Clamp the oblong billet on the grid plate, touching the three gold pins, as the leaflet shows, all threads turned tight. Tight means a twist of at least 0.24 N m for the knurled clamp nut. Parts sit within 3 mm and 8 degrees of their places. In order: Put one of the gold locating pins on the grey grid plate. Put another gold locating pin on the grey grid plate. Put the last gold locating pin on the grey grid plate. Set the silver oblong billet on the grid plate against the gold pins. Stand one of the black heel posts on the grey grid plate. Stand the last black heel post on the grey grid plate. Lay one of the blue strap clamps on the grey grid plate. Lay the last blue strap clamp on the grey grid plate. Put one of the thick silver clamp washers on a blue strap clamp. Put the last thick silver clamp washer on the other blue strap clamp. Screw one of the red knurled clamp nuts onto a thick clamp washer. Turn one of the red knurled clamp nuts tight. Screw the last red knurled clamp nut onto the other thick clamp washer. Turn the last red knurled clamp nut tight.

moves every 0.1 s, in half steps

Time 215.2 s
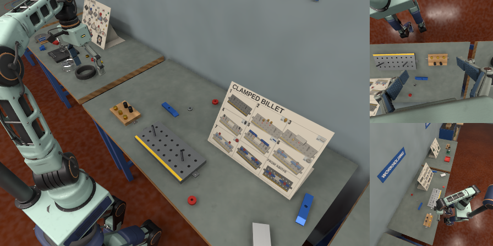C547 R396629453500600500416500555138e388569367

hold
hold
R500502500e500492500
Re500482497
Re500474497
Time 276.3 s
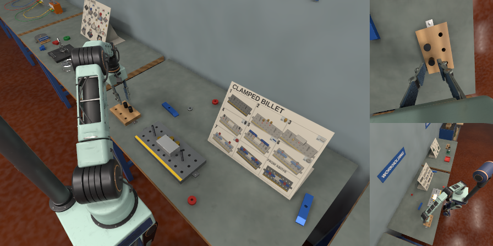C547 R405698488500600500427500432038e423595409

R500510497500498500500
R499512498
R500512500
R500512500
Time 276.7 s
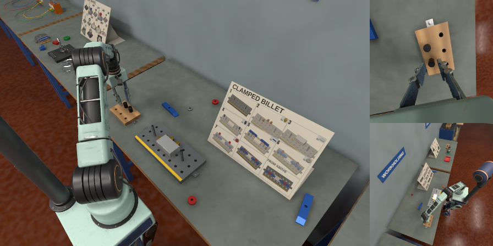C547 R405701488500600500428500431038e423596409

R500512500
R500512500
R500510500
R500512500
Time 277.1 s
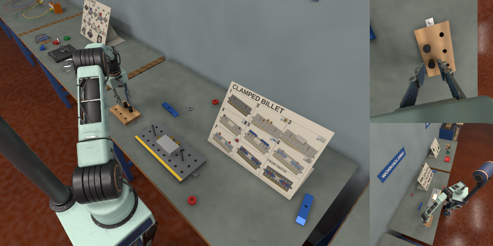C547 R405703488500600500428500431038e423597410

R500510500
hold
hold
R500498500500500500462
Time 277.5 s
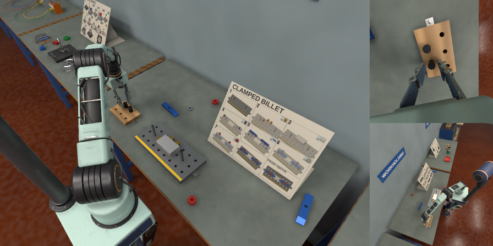C547 R405704488500600500428500431038e423597410

hold
R500500500
hold
hold
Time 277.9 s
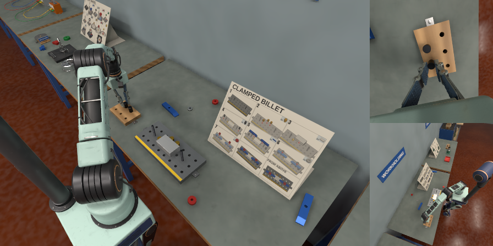C547 R405704488500600500428500431021e423597410

hold
hold
hold
R500480500
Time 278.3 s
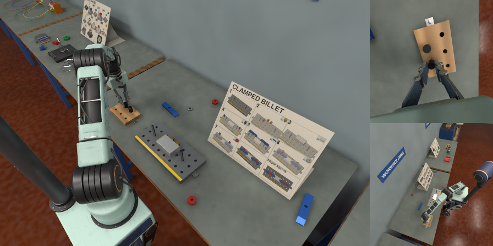C547 R405704488500600500428500431021e423597410

R502460499
R509438489
R520430476
R540438452
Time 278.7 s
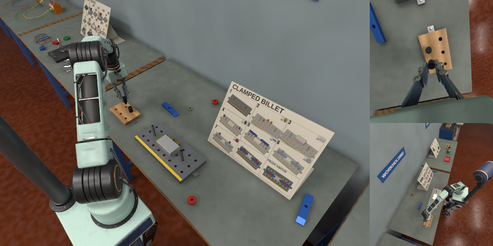C547 R408691484500600501428500431021e425589406

R558456429
R568478417
R572494414
R572506414
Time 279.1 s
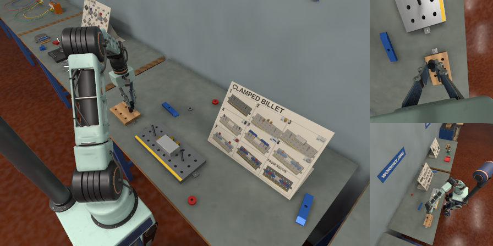C547 R423687466499600501428500431021e433573393

R572510414
R570516413
R568520417
R561524427
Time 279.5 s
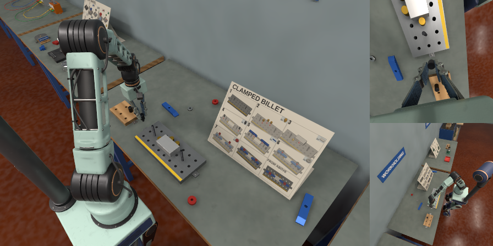C547 R438691448499600501428500431021e439564382

R549530441
R533534460e506500501
R518532480
R505520494
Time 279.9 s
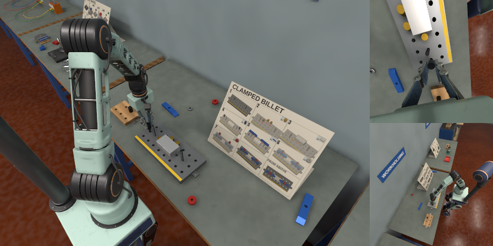C547 R444698440500600500428500431021e442563381

hold
hold
hold
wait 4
R498500501
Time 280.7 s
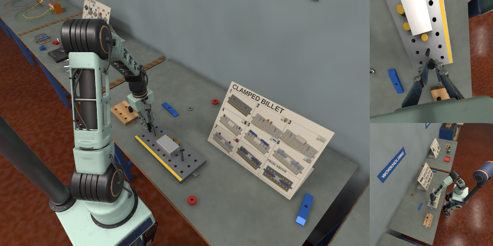C547 R444698441500600500428500431021e442564381

R498502501
R500504500
R502506499
R502508499
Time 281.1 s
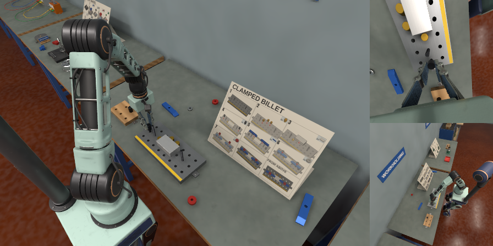C547 R444699441500600500428500431021e442564382

R500508500
R500508500
R500508500
R498512501
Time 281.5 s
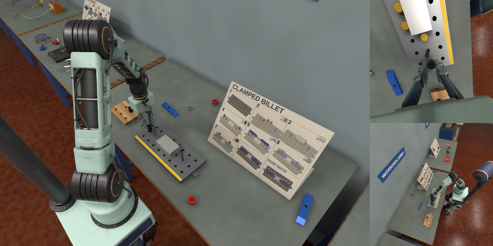C547 R444701440500600500428500431021e442565383

R498512501
R500510500
R500510500
R500508500
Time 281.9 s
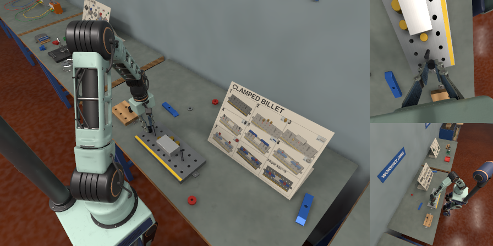C547 R444704440500600500428500431021e442566385

hold
hold
R498502501500500500515
hold
R500502500
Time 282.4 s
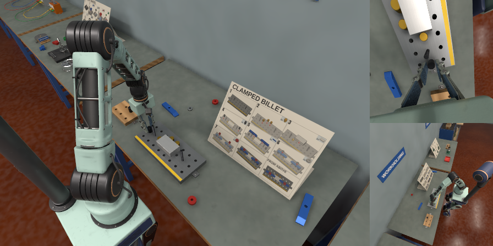C547 R444704441500600500428500431031e442566385

hold
hold
hold
R500478500
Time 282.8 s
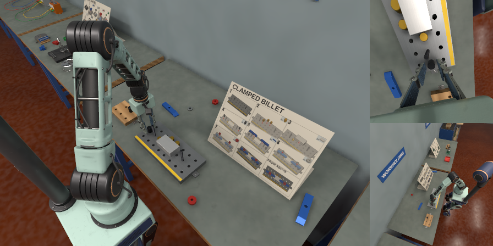C547 R444704441500600500428500431036e442566385

R498458504
R484454522500500500503
R466462542
R450472560
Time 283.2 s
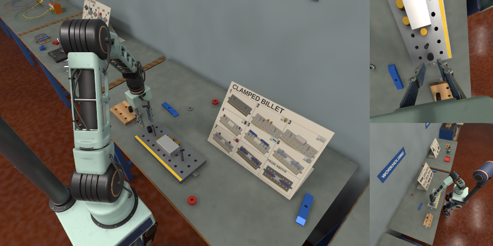C547 R441696444500600500428500431039e440564382

R444482572
R440490577
R438496579
R435500578
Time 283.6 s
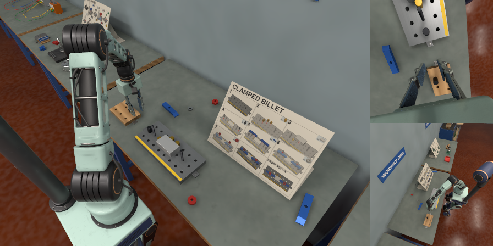C547 R427692462500600500428500431039e435571391

R437504577
R444512570
R456520556
R472526537
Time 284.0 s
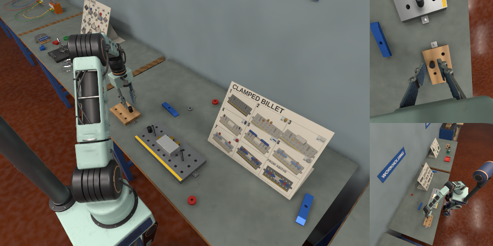C547 R415695476500600499428500431039e429582401

R487528519
R496518508
hold
R500500497500500500500
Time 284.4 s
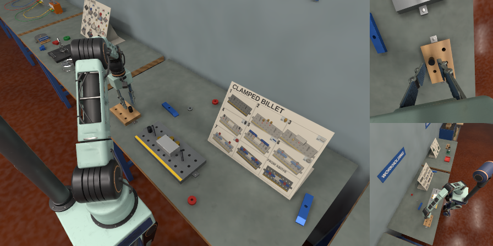C547 R413698479500600500428500431039e428586404

hold
R500500500
hold
R500504500
R500510497
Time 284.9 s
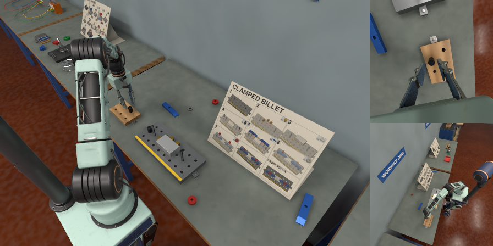C547 R413699479500600500428500431039e428586404

R500512497
R500512500
R501512502
R500512500
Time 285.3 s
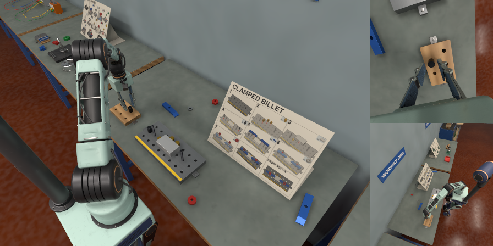C547 R413701479500600499428500431039e428587405

R500510500
R500510500
R500512500
R500508500
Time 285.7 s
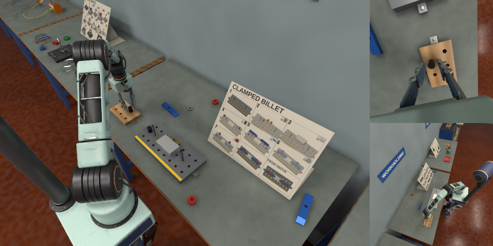C547 R413704479500600500428500431039e428588405

hold
R500500500502502499461
hold
R500500500500500500500
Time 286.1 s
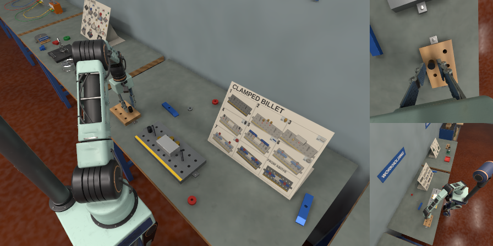C547 R413704478500600500427500432037e428588405

hold
hold
hold
hold
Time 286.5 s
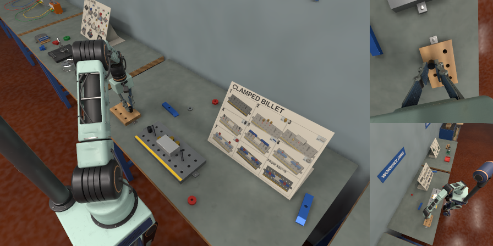C547 R413704479500600500427500432021e428588405

hold
R500480500
R500460500e495482486
R507438493
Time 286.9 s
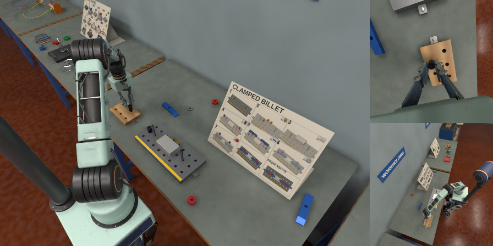C547 R413700479500600500427500432021e428586404

R516426481
R536424462
R550434442
R559450431
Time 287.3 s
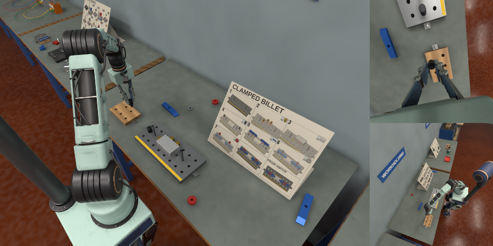C547 R420685471500600501427501432021e432574394

R566462423
R569472421
R571476420
R572478419
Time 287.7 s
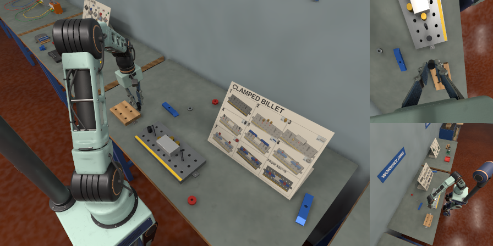C547 R435678454500600501427501432021e438562379

R571480420
R571480420
R571480420
R569480418
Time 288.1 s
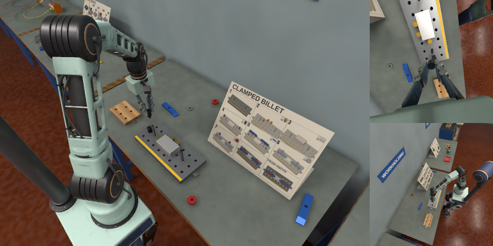C547 R450674436500600501427501431021e442555364

R571480417
R572480419
R570480423
R569480421
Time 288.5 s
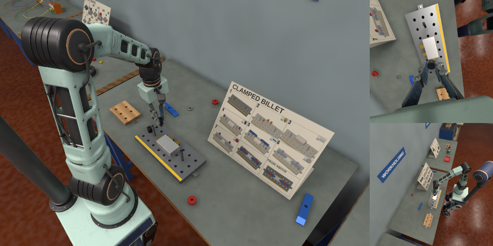C547 R466670419500600501427500431021e442550349

R571482420
R572490419
R569502421
R565528426
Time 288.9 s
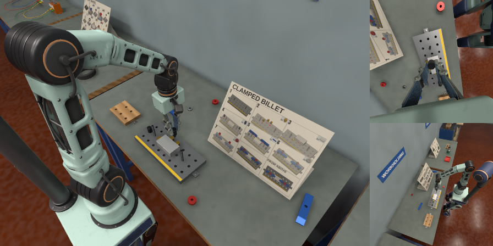C547 R481668401500600501427500431021e441549340

R558554437
R543578454
R527592469
R514592482
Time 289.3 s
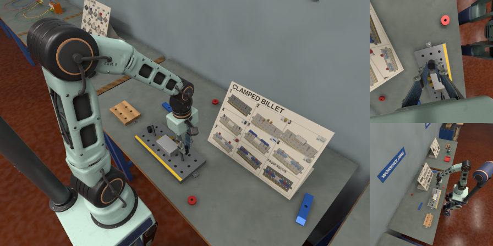C547 R491683390500600500427500431021e448550347

R505580494e537520562
R502562499e527518552
R498544501
R500522500
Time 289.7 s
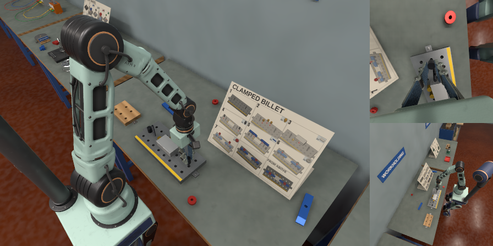C547 R492698389500600500427500432021e455554358

hold
hold
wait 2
R499502498
R499504498
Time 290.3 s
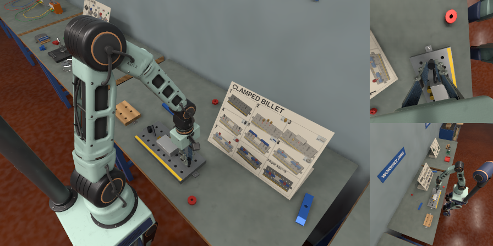C547 R492699389500600500427500431021e456555358

R499506498
R500506500
R500506500
R500508500
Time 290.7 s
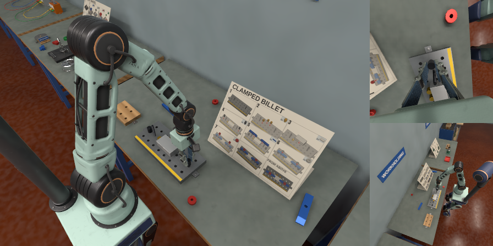C547 R492700389500600500427500431021e457555359

R500510500
R500510500
R500510500
R498512501
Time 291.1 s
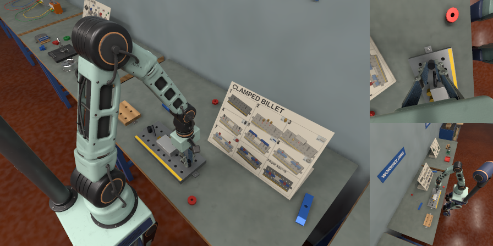C547 R492702389500600500427500432021e458556361

R498512501
R500508500
hold
hold
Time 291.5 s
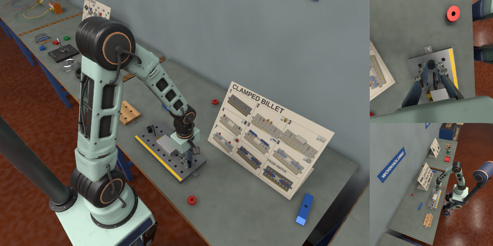C547 R492704389500600500427500432021e459557362

R500502500500500500515
hold
hold
hold
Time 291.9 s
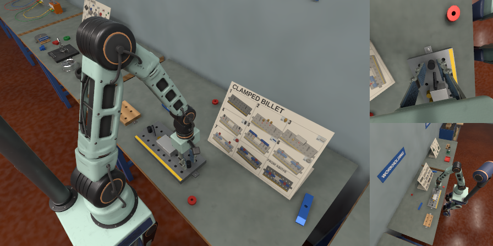C547 R492704389500600500427500431036e459557362

hold
hold
R500478500
R503458498500500500508
R525456487500506500500
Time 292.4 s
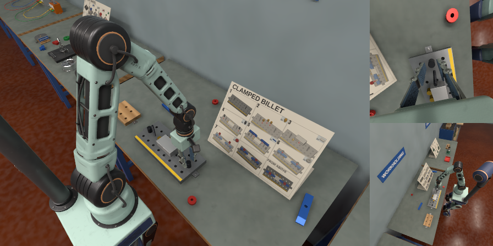C547 R492700389501600500427500432039e457555359

R551466478500514500500
R576478468500524500500
R588486462500530500500
R593496458500532500500
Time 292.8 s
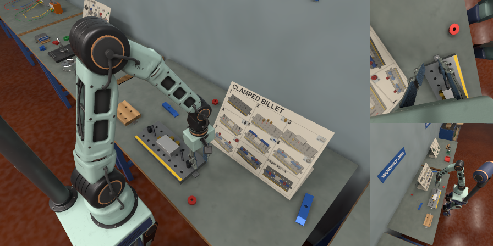C547 R506694383500600500417500444044e460555355

R596500459500534500500
R595500457500534500500
R593500458500532500500e545524515
R593502458499534498500e548526515
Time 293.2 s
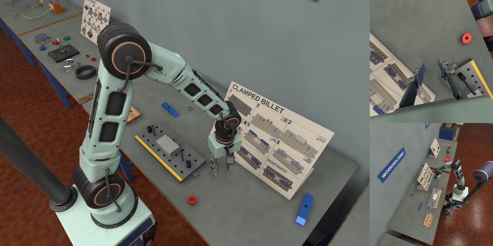C547 R527694373499600501406500467044e471559357

R593502461499534498500e551528510
R595502457499534498500
R593502458499532498500
R591502459500532497500
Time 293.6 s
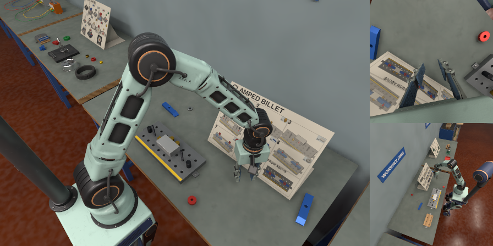C547 R548694364499600500400499492044e483566359

R593502458500532497500
R593502458499532498500
R594502460499532498500
R593504458500534497500
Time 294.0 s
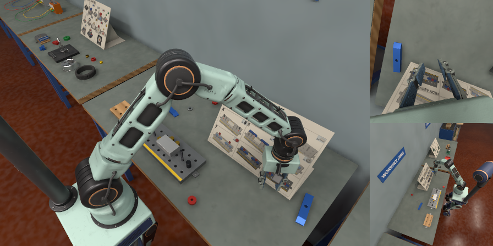C547 R568695355499600500401499516044e495576358

R593506458502534499500e559560493
R591514459502532499500
R586524463499532498500
R573536468499530498500
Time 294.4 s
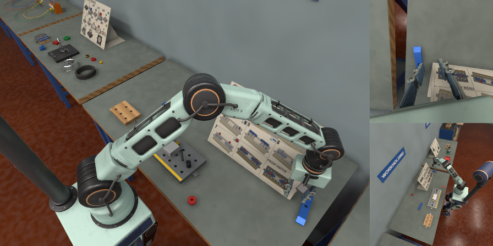C547 R588698346499600500409499541044e509591355

R554546476500524497500
R530544486500516497500
R513536493500510497500
R504520499500506497500
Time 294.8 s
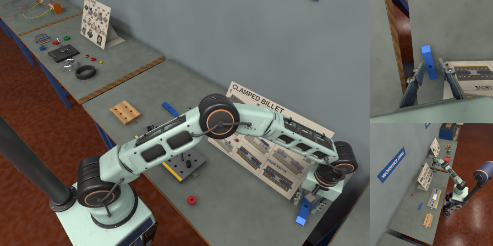C547 R596707343499600500415499553044e516602352

hold
hold
hold
hold
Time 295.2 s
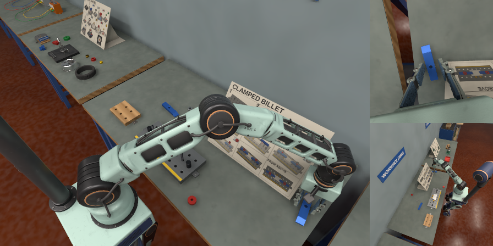C547 R596707343500600500416500554044e516603352

R500504497
R501506494
R501508492500502500500
R501508492
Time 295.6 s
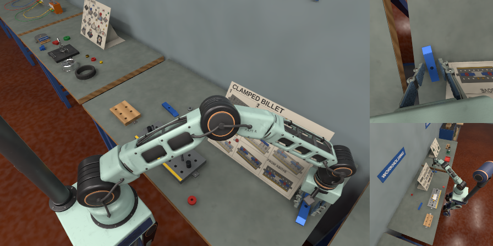C547 R596709342500600500416500554044e516603352

R501510494
R500510500
R501512502
R500512500
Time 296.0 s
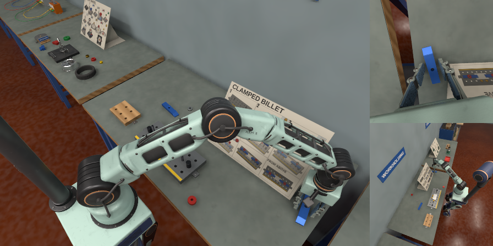C547 R596711341500600500416500554044e517605351

R500510500
hold
hold
R500500500499500498460
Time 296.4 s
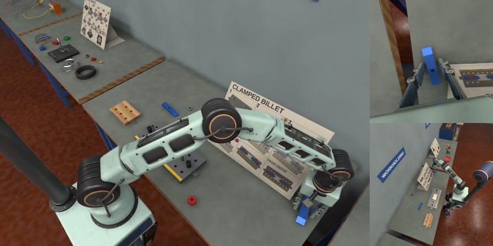C547 R596712341500600500416500554044e517605351

R500500500499500498460
R500500500500500500460
R499500498501500502464
hold
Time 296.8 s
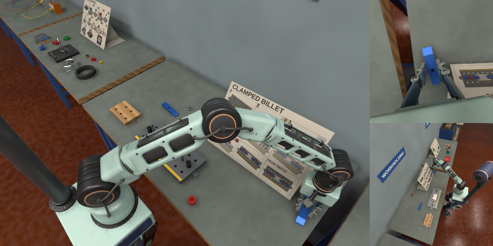C547 R596712341500600500416500554028e517605351

hold
R500500500
hold
hold
R500484500
